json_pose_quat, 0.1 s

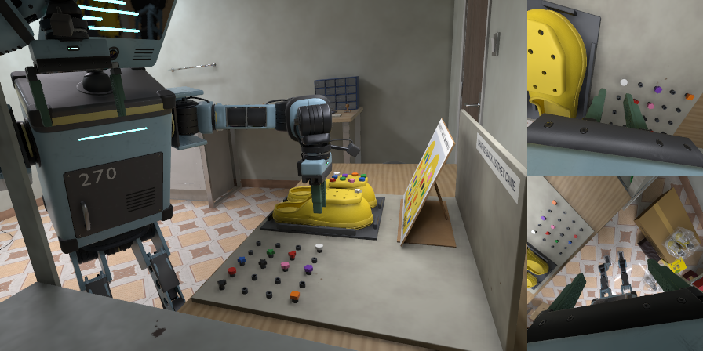R 419 -107 407, 0 0 -100, 0 -100 0, 110. L 544 336 126, 1 0 -100, 49 -87 0, 32. Base. Camera 1091 -239 440, -77 58 -28, 62 78 -10
{"right": {"position": [0.419, -0.107, 0.407], "rotation": [0.000, 1.000, 0.000, 0.001], "gripper": 0.110}, "left": {"position": [0.544, 0.336, 0.126], "rotation": [0.001, 0.968, 0.251, 0.005], "gripper": 0.032}, "base": [0.000, 0.000, 0.000]}

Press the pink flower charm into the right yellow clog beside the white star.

{"right": {"position": [0.419, -0.107, 0.408]}, "left": {"position": [0.548, 0.287, 0.112], "rotation": [0.005, 0.968, 0.251, 0.004]}}
